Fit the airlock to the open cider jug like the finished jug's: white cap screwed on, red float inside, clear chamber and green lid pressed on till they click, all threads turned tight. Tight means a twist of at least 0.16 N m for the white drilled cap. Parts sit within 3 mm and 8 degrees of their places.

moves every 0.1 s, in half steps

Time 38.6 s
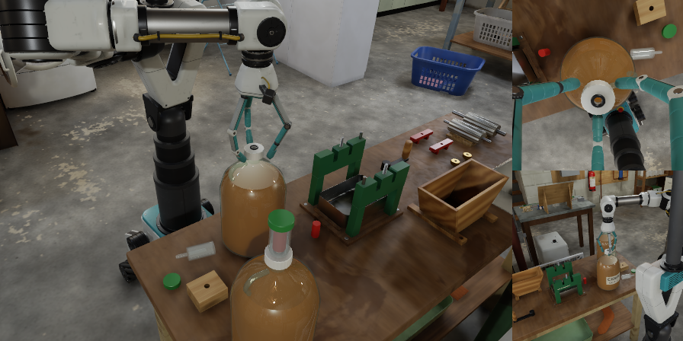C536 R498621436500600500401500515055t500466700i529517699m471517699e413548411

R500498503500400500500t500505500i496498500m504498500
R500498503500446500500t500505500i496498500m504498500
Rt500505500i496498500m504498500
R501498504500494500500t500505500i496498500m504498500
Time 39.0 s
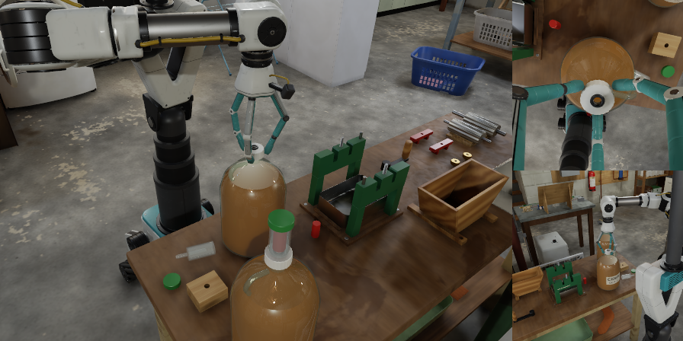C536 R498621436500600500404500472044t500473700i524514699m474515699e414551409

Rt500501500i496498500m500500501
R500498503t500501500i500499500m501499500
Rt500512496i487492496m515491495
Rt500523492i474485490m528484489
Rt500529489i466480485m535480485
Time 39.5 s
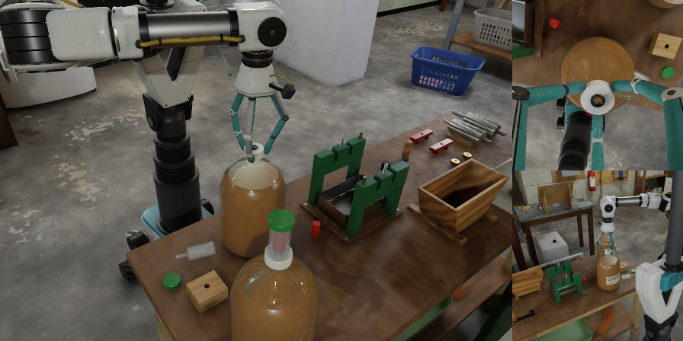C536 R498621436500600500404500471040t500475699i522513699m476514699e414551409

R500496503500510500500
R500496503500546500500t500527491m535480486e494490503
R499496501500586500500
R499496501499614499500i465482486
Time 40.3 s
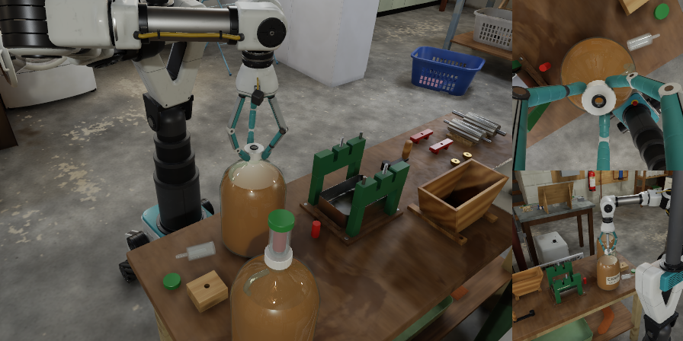C536 R499621436500600500418500557037t500477698i524502698m484523698e413545411

R497496503500580500500i459501487m521461486
R503496506500478500500i462508489m518456486
R505496509i464513490m516452485
Rt501526491i464515490m516451485
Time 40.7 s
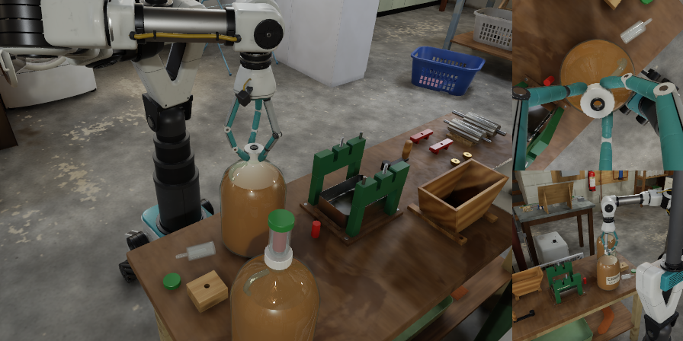C536 R498621435500600500425500567035t500478698i520500697m482525698e413546411

hold
hold
R503498506500502500500t501525492
hold
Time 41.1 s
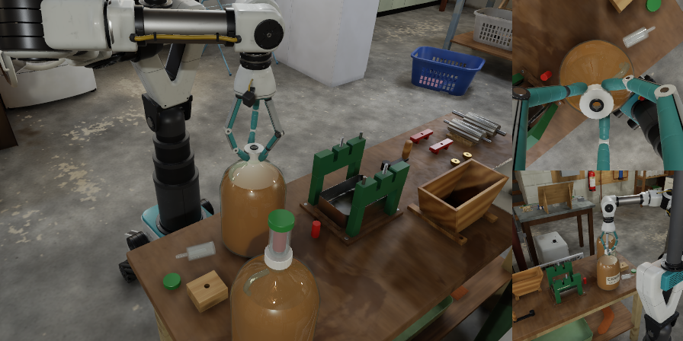C536 R498621434500600501421499562035t500478698i519502697m480524699e413546411

hold
hold
Rt501517495i478500493m522470490
Rt500505499i493502499m505491499
Rt500499500i500501500m499500500
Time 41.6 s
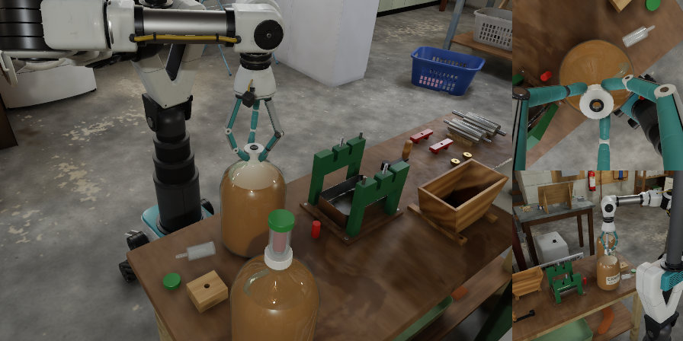C536 R498621434500600501422499562036t500478698i519501697m480524699e413546411

Rt500499500i501502500m498500500
Rt500499500m497500500
Rt500498500i500503500m497500500
Rt500493500i505508500m494500500
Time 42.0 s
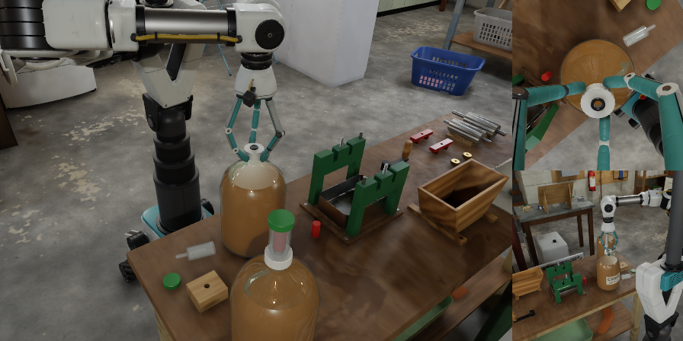C536 R498621435500600501422499563042t500475698i523502698m477525699e413546411

Rt500488501i512515501m490499501
Ri512517501m492497500
Ri505509501m496496500
R500494503i500502501m500496500
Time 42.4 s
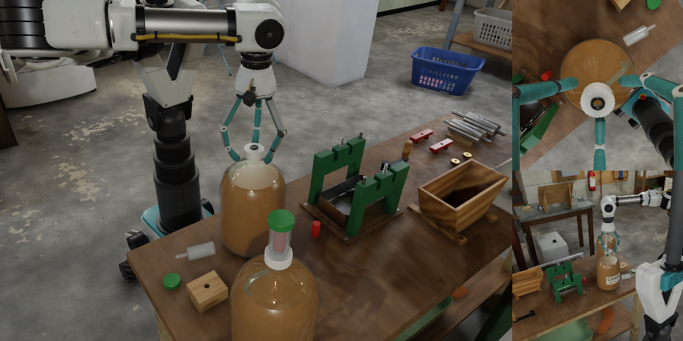C536 R498621435500600501422499563064t500464699i534520699m467522699e413546411

R501486507499498499500m500497500
R504474510499496499500i499499500
R501454513497496497500t500499500i499500500
R495438513497498497500t500496500i502502500m497501500
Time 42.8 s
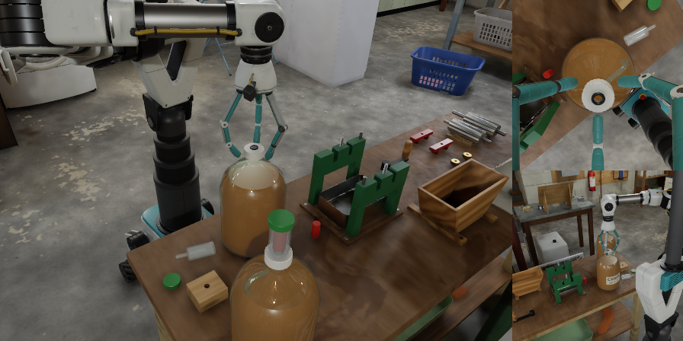C536 R498618436501600500421500561062t500463699i533518699m467519699e413545412

R481424512497500494500t500493500i505503500m495502500
R463422510496500493500t500495500
R436442500496500493500
R414474488495500491500m499501500e394506496
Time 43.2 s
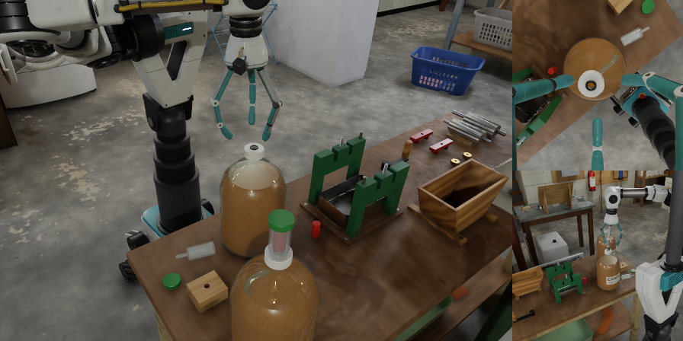C536 R494607437504600498421505561073t500457699i537521699m463521699e406541413

R396522472495500489500e364534491
R388564463492500486500
R394604460493502484500
R406632462492508486500
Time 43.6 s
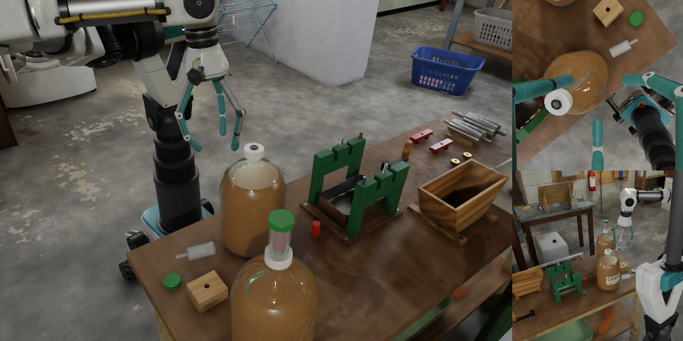C536 R477614430512599494422513561073t500457699i537521699m463522699e383549411

R424652470492522488500
R443660477495536491500e425576502
R458666485496552496500
R471666489497560497500
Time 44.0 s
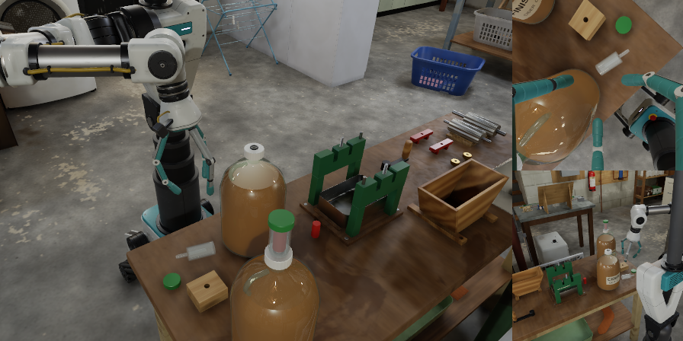C536 R467640425516598489434519573074t500457699i537521699m463522699e370562410

R480660494499560499500
R487644498499552499500e523546484
R493608501500536500500e523534486
R497572503500522500500
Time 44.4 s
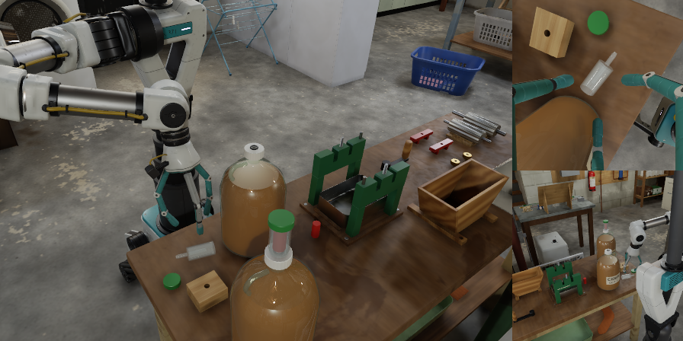C536 R464664423512598484459520589074t500457699i537521699m463522699e374569408

R500536503
hold
R500502503499502499500
R500500503
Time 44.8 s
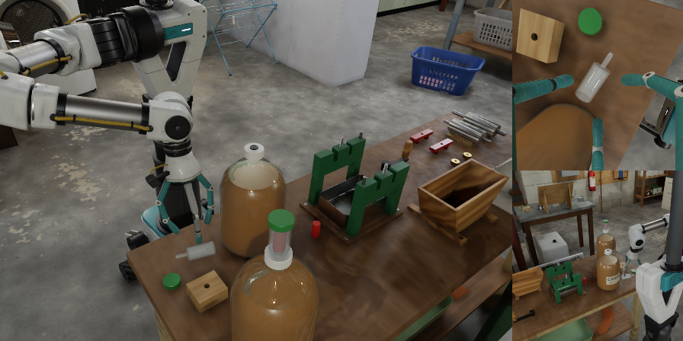C536 R464669423512598483463520591074t500457699i537521699m463522699e376571407

hold
Ri499500500
R504502499t500502500i498499500m502499500
R509508495t500506499i492496499m508496499
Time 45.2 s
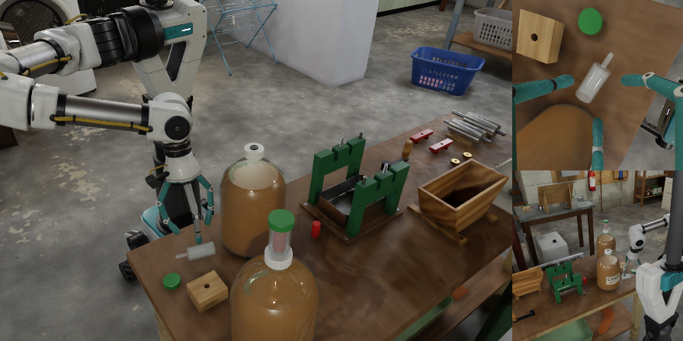C536 R464669423512598483464520591073t500457699i537521699m463522699e375571407

R513522490500502500500t500502500i498499500m502499500
R513536490t500503500i496498500m503498500
R510546493t500499501i503501501m497501501
R503552497
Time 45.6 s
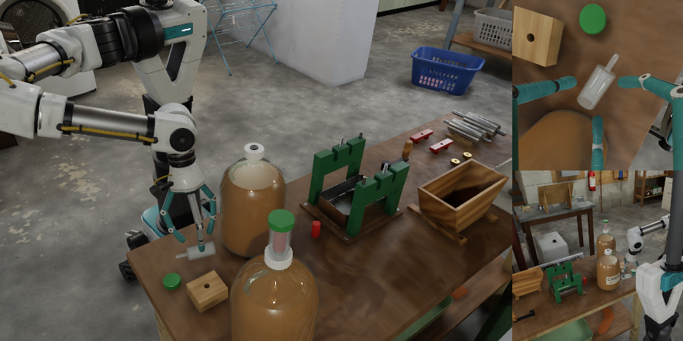C536 R466676421512598483464520591065t500461699i533519700m466520699e378573406

R501548501500500500500t500498500m498501500
R500540503e509514497
R500526503
hold
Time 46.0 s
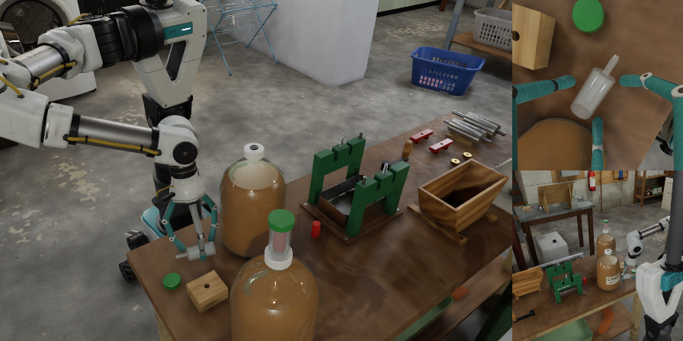C536 R466682421512598483464520591068t500459699i535520700m465520699e381575405

hold
Ri499500499
Rt500506500i494497499m505497500
Rt500511500i490494500m510494500
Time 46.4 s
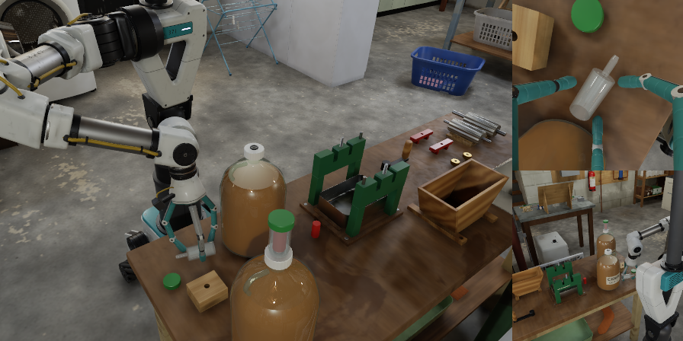C536 R466682421512598483464520591060t500463699i531518699m468518699e381575405

Rt500511500m510494500
Rt500504499i495497499m505497499
Rt500500501i498499500m501500500
Rt500502500i497498500m503499500
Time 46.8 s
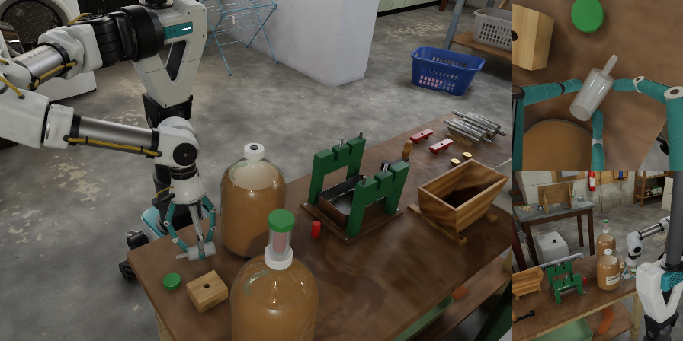C536 R466682421512598483464520591047t500469700i525514699m475515699e381575405

Rt500507499i492495499m508495499
Rt500511497i487492496m513492496
Rt500512497i487492496
Rt500514497i489490496m508494498
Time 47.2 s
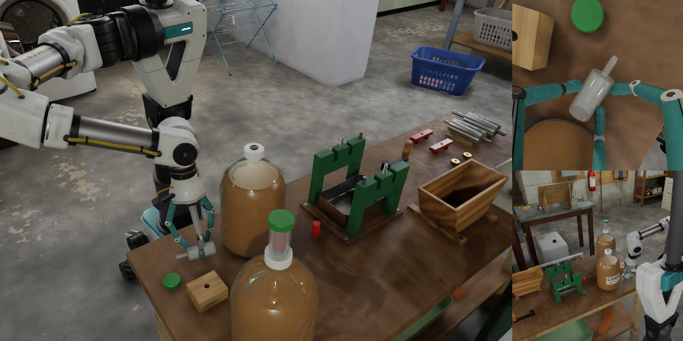C536 R466682421512598483464520591034t500472699i516513698m483513697e381575405

R500492503i495491498m504493499
R500484503t500512498i497491499m504491499
R500474503t500512497i497490498
R500468503i497489498m503490498
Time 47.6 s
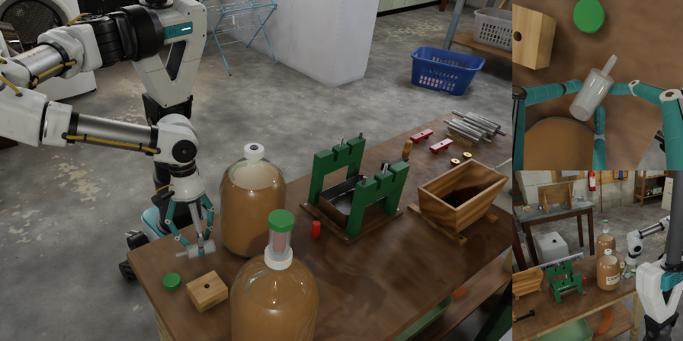C536 R465681421512598483464520591034t500471699i517513698m484513698e380575406

R501472501
Ri492493497m507493497
hold
R500496503
hold
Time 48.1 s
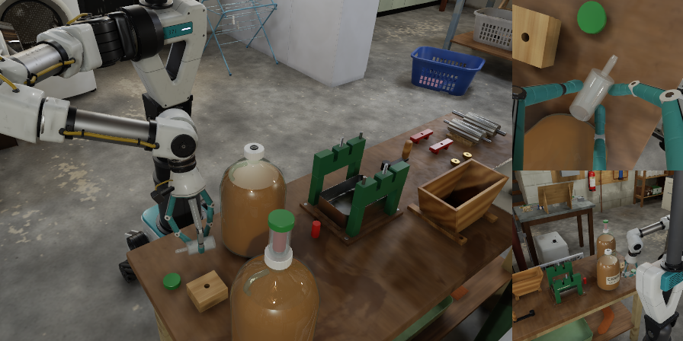C536 R466678421512598483464520591034t500471699i516513698m485513698e379574406

hold
R500486500501500499500
R499472496503500494500
R498448483506498489500
R498426469509498480500
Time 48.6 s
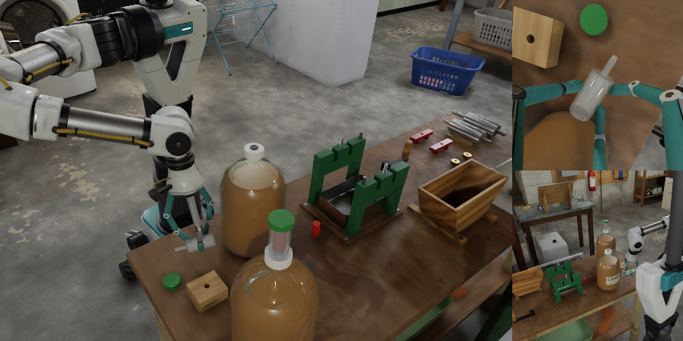C536 R466674420514598485465519592034t500471699i516513698m485513698e375573407

R500404450514496471500i493491497m506492497
R503386439518496461500
R509370437524494453500
R516360444527494444500
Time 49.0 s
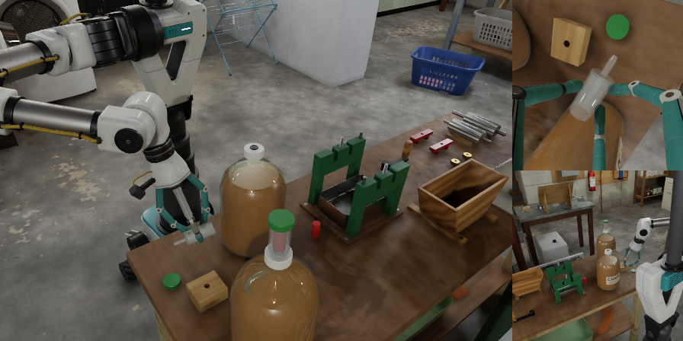C536 R467660413529595493466517592034t500471699i516513698m485513697e356575414

R522358460530490441500
R528360477530488439500
R533366494530484439500
R535372508533482439500
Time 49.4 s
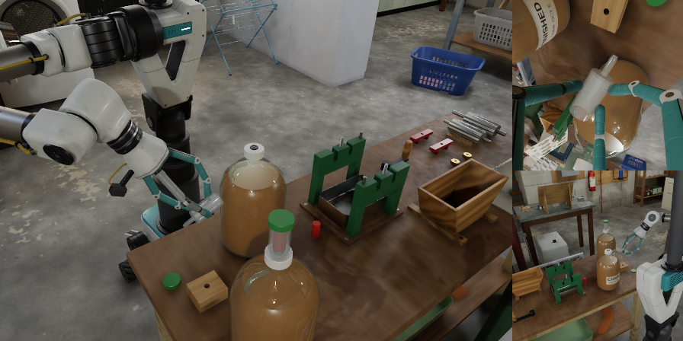C536 R473634408560579513465512593034t500471699i516513698m485513697e343580422

R539378521533482439500i494490497
R543384534534480440500
R547388547536478442500
R551392559537478443500m505491498e504504493
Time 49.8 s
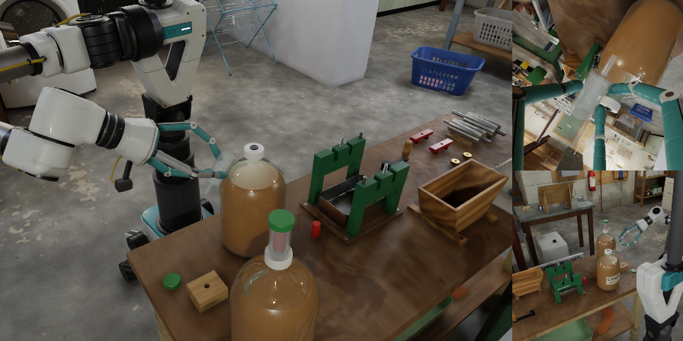C536 R481613413579551533457507590034t500471699i517512698m485513697e341582424

R557400572538478444500
R560410584537478449500
R558436588532480456500
R554468586529484464500
